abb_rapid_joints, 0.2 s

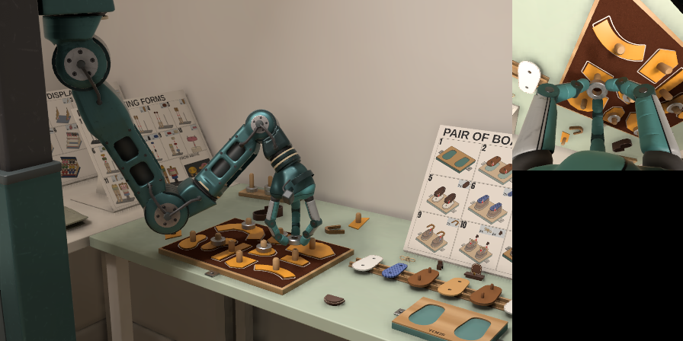R joints 39 19 116 -29 -103 -145, 364 -297 828, 4 -1 -100, -2 100 -2, 28, tips 0 -23 152, 19 11 151, -18 11 151. Torso joints 572. Base. Camera -736 -1102 1349, 74 61 -27, 63 -77 -1
MoveAbsJ [39.2,19.0,116.5,-29.5,-103.0,-144.8], vmax, fine, tool0;
g_MoveTo 28.0;
Set_thumb [0.0,-23.3,151.7];
Set_index [19.3,11.1,151.2];
Set_middle [-18.5,10.7,151.1];
Set_torso [571.8];
Set_base [0.0,0.0,0.0];

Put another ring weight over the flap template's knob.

MoveAbsJ [39.6,18.4,115.8,-29.8,-101.8,-144.0], vmax, fine, tool0;
g_MoveTo 13.2;
Set_thumb [0.0,-14.4,148.2];
Set_index [9.3,3.1,146.4];
Set_middle [-9.5,4.7,147.1];
Set_base [-0.1,0.0,0.0];
